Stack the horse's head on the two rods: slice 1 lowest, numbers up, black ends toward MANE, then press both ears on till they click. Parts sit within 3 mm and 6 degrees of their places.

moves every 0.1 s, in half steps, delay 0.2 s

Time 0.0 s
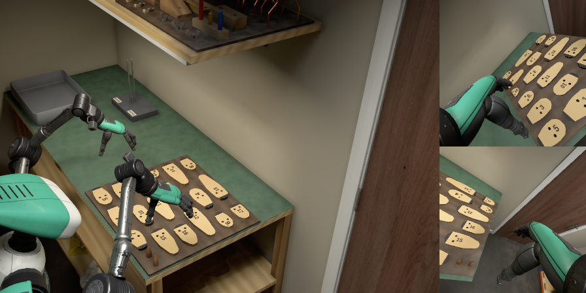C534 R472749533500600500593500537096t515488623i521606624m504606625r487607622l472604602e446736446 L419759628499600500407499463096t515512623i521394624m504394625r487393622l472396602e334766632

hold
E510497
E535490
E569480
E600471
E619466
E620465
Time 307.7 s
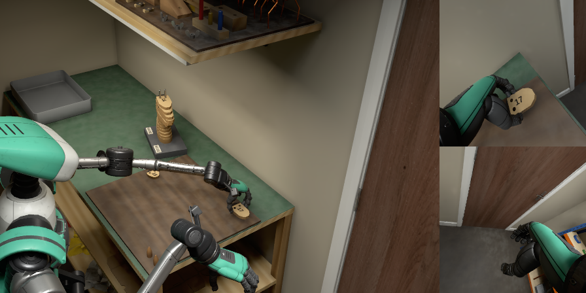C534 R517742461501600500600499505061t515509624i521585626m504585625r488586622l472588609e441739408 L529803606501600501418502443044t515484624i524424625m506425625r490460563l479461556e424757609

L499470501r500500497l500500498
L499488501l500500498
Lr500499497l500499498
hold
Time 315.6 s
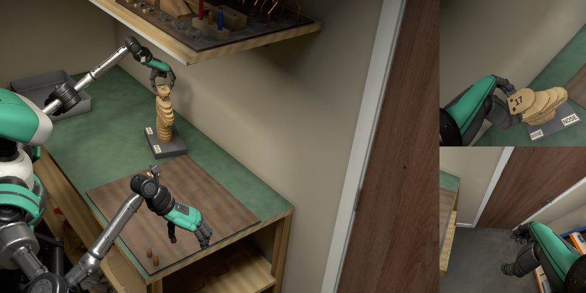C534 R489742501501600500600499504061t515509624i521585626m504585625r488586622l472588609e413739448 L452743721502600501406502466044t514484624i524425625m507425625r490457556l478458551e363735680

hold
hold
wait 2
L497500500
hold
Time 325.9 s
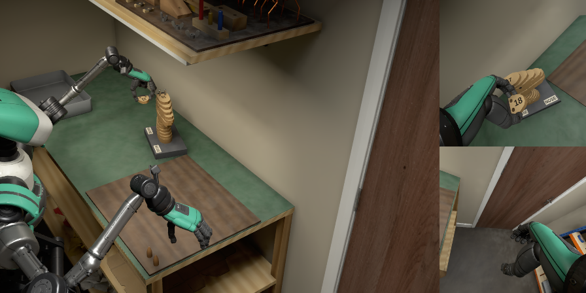C534 R489742501501600500600499504061t515509624i521585626m504585625r488586622l472588609e413739448 L433747712501600500407501463040t515482624i524428625m506426625r490457556l478459551e346752682

L498470547503504500500
L499488531501502501500
L500500521
hold
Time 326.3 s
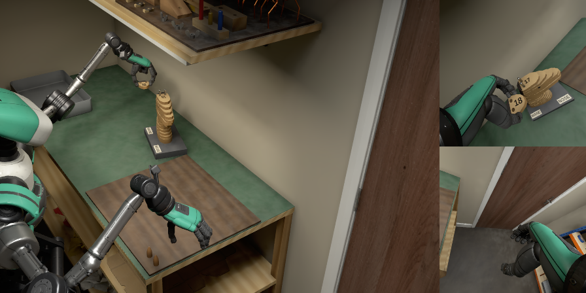C534 R489742501501600500600499504061t515509624i521585626m504585625r488586622l472588609e413739448 L432739724501600500406501467040t514482624i524428625m506426625r490457556l478459551e355745682

L500500503501500499500
hold
hold
hold
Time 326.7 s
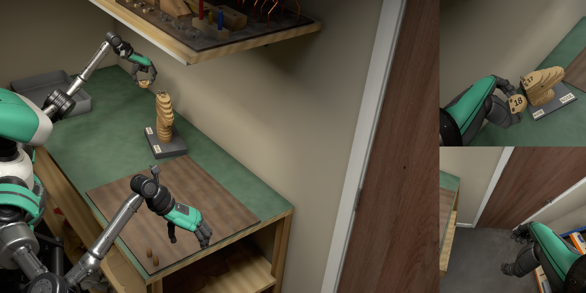C534 R489742501501600500600499504061t515509624i521585626m504585625r488586622l472588609e413739448 L432739726501600500406502467040t514482624i524428625m506426625r490457556l478459551e356744682

L518500495t502479495m500511497
L538502488500498500500
L557502482
L564502480500496500500
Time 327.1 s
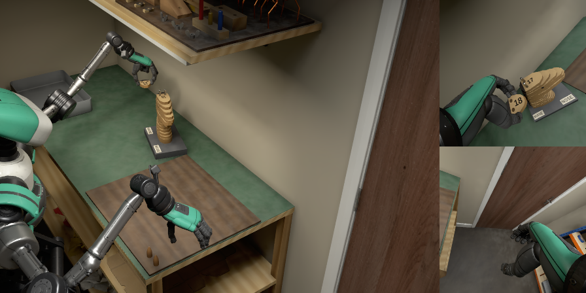C534 R489742501501600500600499504061t515509624i521585626m504585625r488586622l472588609e413739448 L435739725502600500406502467040t515482624i524428625m506426625r490457556l478459551e357743682

L565502478500496500500
L560504481500496500500
L542506487
L524510492
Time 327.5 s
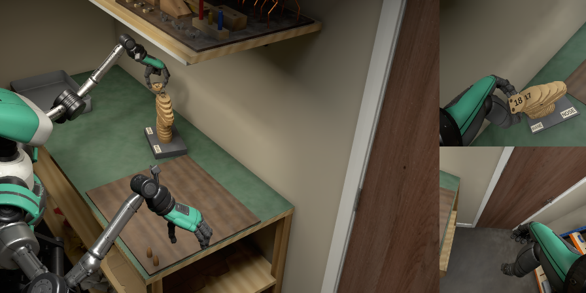C534 R489742501501600500600499504061t515509624i521585626m504585625r488586622l472588609e413739448 L448740721501600500407501464040t515482624i524428625m506426625r490457556l478459551e366742679

L508514497
L503516500
L499510501
hold
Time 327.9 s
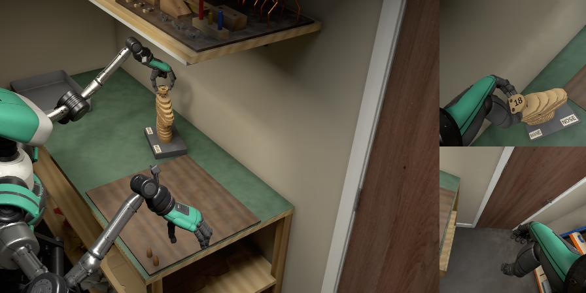C534 R489742501501600500600499504061t515509624i521585626m504585625r488586622l472588609e413739448 L453743720501600500407501464040t515482624i524428625m506426625r490457556l478459551e370741677

hold
L500500500
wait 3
L499504499
L500516500500498500500
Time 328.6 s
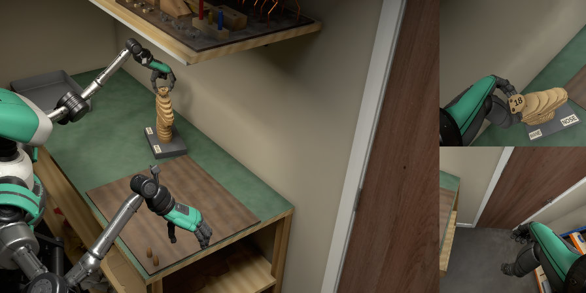C534 R489742501501600500600499504061t515509624i521585626m504585625r488586622l472588609e413739448 L453744720501600500407501464040t515482624i524428625m506426625r490457556l478459551e370742677

L500524500
L500524500
L499516501
L499508501
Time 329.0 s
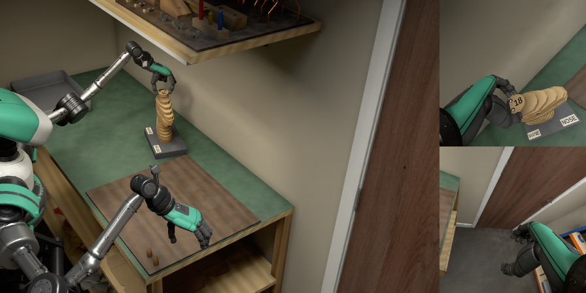C534 R489742501501600500600499504061t515509624i521585626m504585625r488586622l472588609e413739448 L453747720501600500407501463040t515482624i524428625m506426625r490457556l478459551e369744677

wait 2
Lt501490498i499505499m500506498
L500502500t500501500i500501500m500501500
Li500499500m500499500
Lt500501500i500498500m500498500
Lt500501500i500497500m500497500
